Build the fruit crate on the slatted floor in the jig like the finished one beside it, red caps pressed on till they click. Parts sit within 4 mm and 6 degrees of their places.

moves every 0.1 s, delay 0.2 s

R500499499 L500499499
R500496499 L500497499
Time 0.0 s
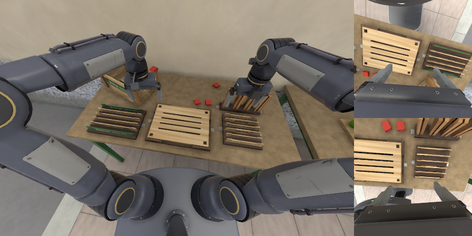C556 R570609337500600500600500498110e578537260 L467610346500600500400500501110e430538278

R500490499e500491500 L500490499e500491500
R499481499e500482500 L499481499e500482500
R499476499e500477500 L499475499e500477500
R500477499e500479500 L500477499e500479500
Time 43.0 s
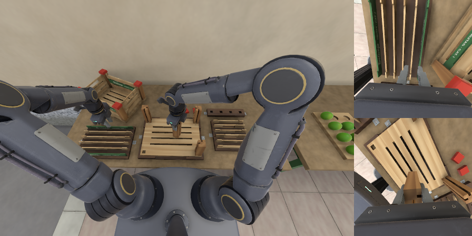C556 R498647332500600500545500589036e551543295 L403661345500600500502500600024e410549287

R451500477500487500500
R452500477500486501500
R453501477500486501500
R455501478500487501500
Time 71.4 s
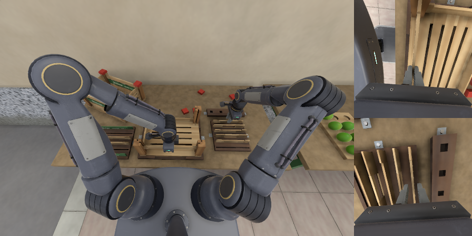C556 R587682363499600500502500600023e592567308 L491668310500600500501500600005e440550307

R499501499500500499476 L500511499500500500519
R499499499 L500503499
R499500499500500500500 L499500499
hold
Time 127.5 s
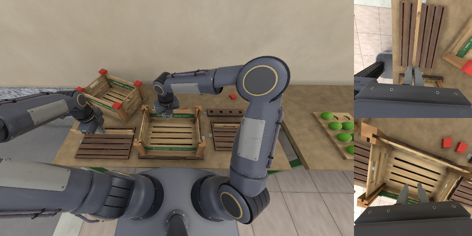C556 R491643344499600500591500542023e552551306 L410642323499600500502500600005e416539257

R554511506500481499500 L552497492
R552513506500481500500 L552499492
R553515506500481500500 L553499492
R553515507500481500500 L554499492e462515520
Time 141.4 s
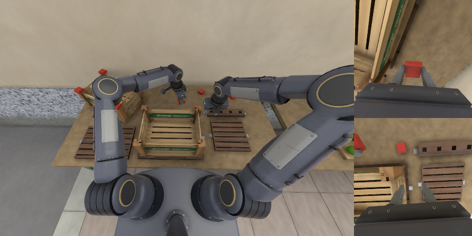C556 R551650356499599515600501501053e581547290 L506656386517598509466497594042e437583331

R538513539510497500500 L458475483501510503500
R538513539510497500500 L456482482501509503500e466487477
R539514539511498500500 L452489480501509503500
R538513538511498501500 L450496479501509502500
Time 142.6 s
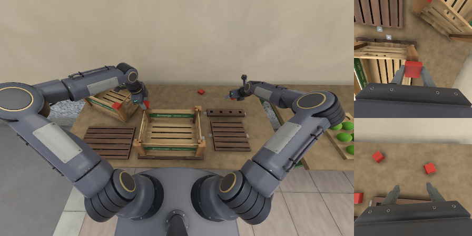C556 R600668406493584554599500512072e606580306 L455643366510599511502489599042e400566301

R525508525507499502500
R516505516505499501500
R506500508
hold
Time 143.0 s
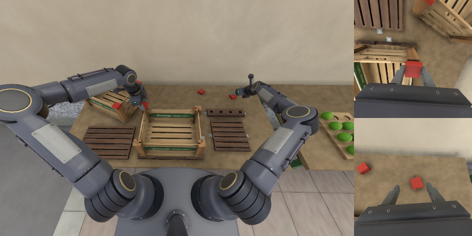C556 R614673420490577563599501515072e611600309 L453645365510599510503489599042e399566300

hold
hold
R499499499
hold
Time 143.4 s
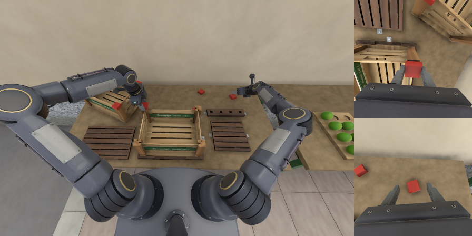C556 R616673422490575565599500515072e611603310 L453645365510599510502489599042e399566300

hold
L500501499
L499503499500500499500
L499504498
L499504498
L499504499
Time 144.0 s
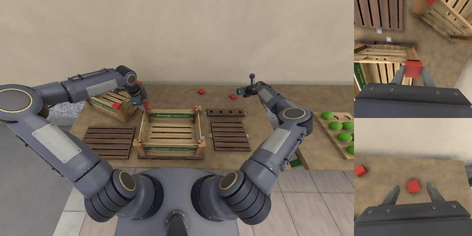C556 R616673422490575565599500515072e611603310 L453646365510599510502489599042e399567301

L498502501
L496501503
L496500502500500499500
L498501501499500498500
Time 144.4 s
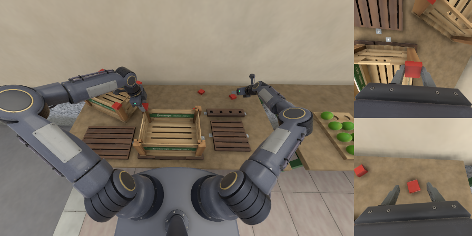C556 R616673422490575565599500515072e611603310 L453647366511599510502489599042e399567301

L499502500497500497500
L500503499495500495500
L500504498494500494500
L501505498493500493500
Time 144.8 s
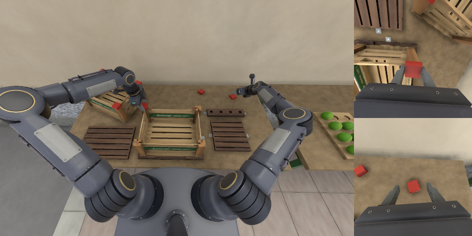C556 R616673422490575565599500515072e611603310 L452648366514599507502492600042e398569302

L501505498495500495500
L500505498
L500504498
L500506498
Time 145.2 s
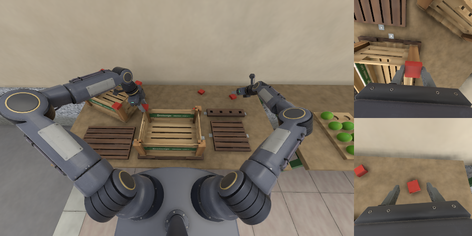C556 R616673422490575565599500515072e611603310 L453650366522598499502500600042e396574304

L500508498
L500510498
L500512499
L500513499
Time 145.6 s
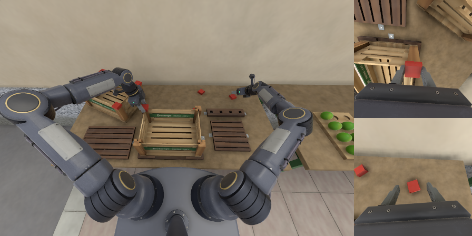C556 R616673422490575565599500515072e611604310 L453651366522598500502500600042e396574304

L499500500
L499500499
hold
hold
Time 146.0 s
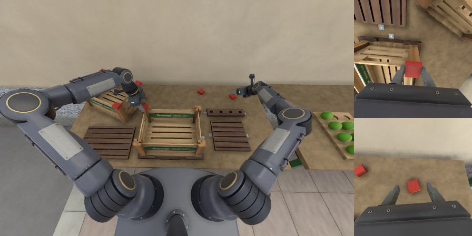C556 R616674422490576565599500515072e611604310 L452650366522598499502501600042e396574304

hold
L500500499
hold
R499504501 L500500498
R498512505500499500500
R497524508
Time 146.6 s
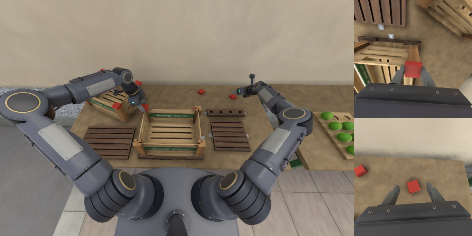C556 R616673422490575565599500515072e611603310 L453651366522598499502500600042e396574304

R497535510500499500500
R498534507
R499524503500499500460 L500500499500500500518
R500511499501500499460
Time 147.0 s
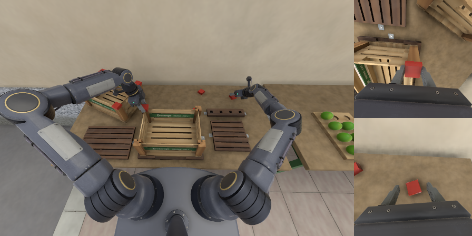C556 R616683425489576565599501516072e609613314 L453651366522598500502500600042e396574304

R500504499501500500460
R500501499500500500461
hold
hold
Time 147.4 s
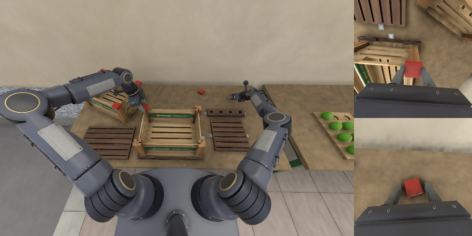C556 R615690426488575565599500517055e607619316 L453651366521598500502500600042e396574304

hold
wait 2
R499492498 L500492499
R498483497 L501484499
R494472491500497500500 L506477501
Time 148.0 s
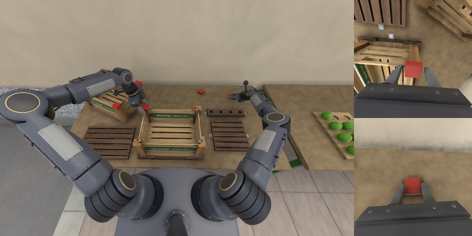C556 R615690426488575565599501517042e607619316 L453651366522598499502500600060e396574304

R489466484500494500500 L512478503
R481463475499490501500 L523487506500499500500
R475465467498487501500 L532498509500498500504
R471467463498486501500 L542503512e523510529
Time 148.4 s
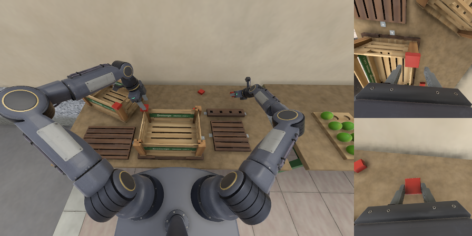C556 R612678422485575564597500522042e610609312 L456642367522598500502500600060e398571304

R471469462499486501500 L547501514500499500500e528511531
R470468461499485501500 L552500515500499500500e534510532
R470468461498485501500 L552500515e537509529
R470468461498485501500e507479475 L551500514501499500500e539510527
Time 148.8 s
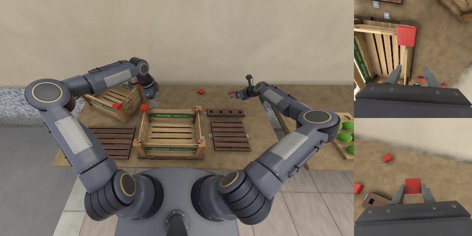C556 R601665407473577558591502541042e617594300 L475643373521598499499501600064e408573314

R471469461498485501500e506482476 L550499514501498500500e541511524
R470468460498484501500 L552499515
R470468461498484500500 L550500515
R470470460498485500500 L548505514500499500500
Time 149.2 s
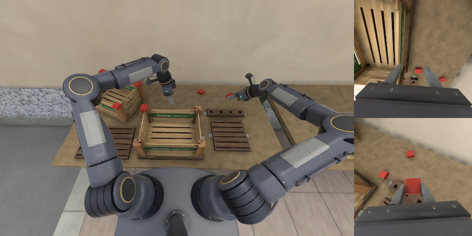C556 R588653391461578549581504559042e620584289 L497643379521598500497501600064e424577325

R469474458498485501500 L545511513500498500500
R468481457499485501500 L539520511
R467486456499485500500 L534528510501499500500
R467492455498485500500 L528537509501499499500
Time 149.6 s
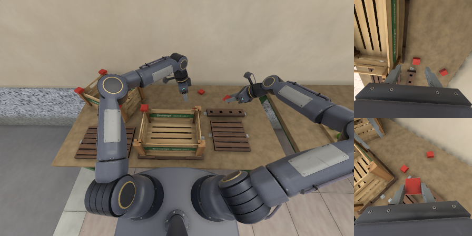C556 R576642374451579537566506575042e619574279 L517647385521598500496501600064e444583332

R466496453498485500500e500494484 L525544508501498499500e527532509
R466499453498485500500 L522545507e525534507
R466500453498485500500 L521541505501499500500
R466500453498486500500 L515530504
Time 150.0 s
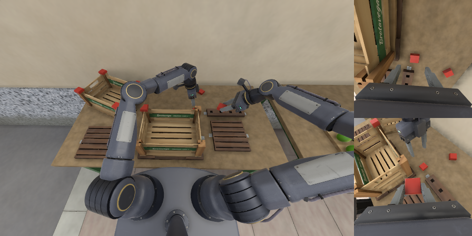C556 R562639355445580524549507587042e618569271 L529663389521598500494501600064e458594336

R466501452499485500500 L509519502
R466501452499485500500 L504508501
R468501453498486500500
R469501454498486499500
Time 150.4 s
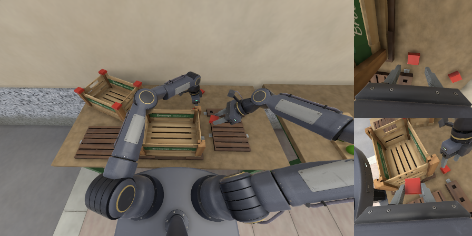C556 R548640336442581511529509595042e616565265 L535675391521598501494500600064e466604337

R470501456499486499500
R474502463499489500500
R480503471499491500500
R486505480499494500500
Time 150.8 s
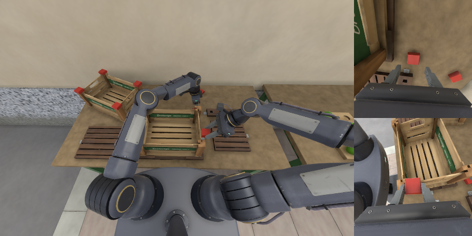C556 R535641317442582497510510599042e614562263 L535675391521598501494500600064e467604337

R492505488500497500500
R496504495500499500500
R498503498
hold
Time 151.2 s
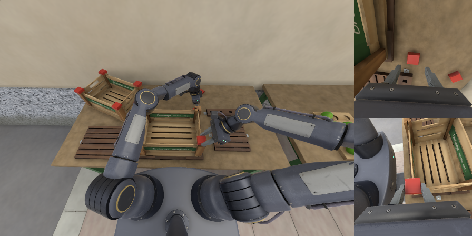C556 R530643310442581493503511599042e614561264 L535675391521598501493500600064e467604337

hold
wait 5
R500501499
R501503498
R501504498
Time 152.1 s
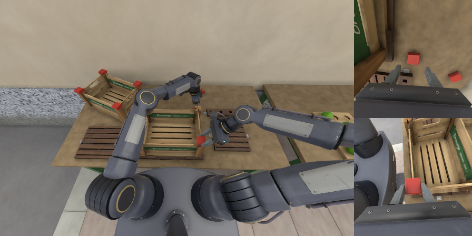C556 R530644310443582492503511599042e614562265 L535675391521598501493500600064e467604337

R500504498
R500504498
R501502497
R502500496
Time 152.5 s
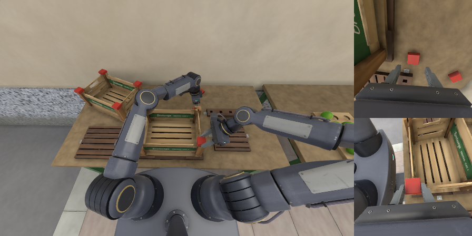C556 R531646310442581492503511599042e614562265 L535675391521598501493500600064e467604337

R502500496501501500500
R501501497501501501500
R500502498503500503500
R499503499505500505500
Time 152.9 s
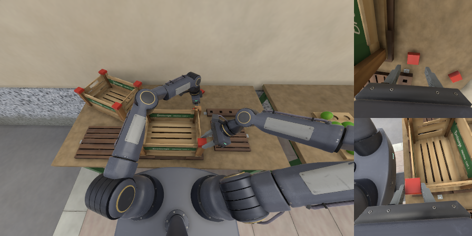C556 R532647309442581493504511599042e615562264 L535675391521598501493500600064e467604337

R499504499507500506500
R499504500507500506500
R498504500505500504500
R498505500502500502500
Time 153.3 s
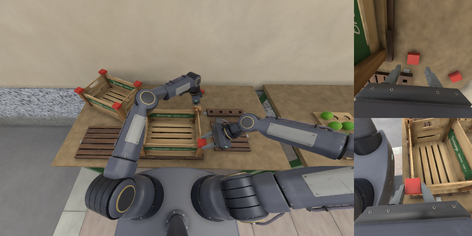C556 R532648309436577499503503600042e618566261 L535675391521598501493500600064e467604337

R498505499
R499505499
R499508499
R499510499
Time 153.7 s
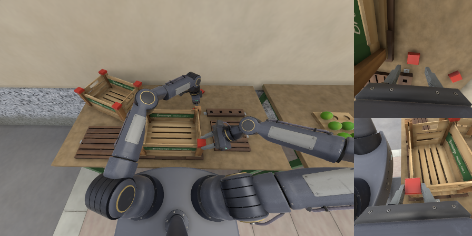C556 R532650309434575502503500600042e621570260 L535675391521598501493500600064e467604337

R499500500500500500500
R499500499500500499500
R498500499
hold
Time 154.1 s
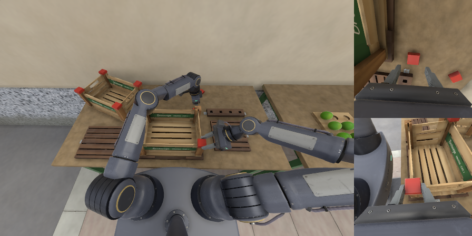C556 R532650310433574502503501600042e621571260 L535675391521598501493500600064e467604337

hold
hold
L499501499
L500508499
L501517499
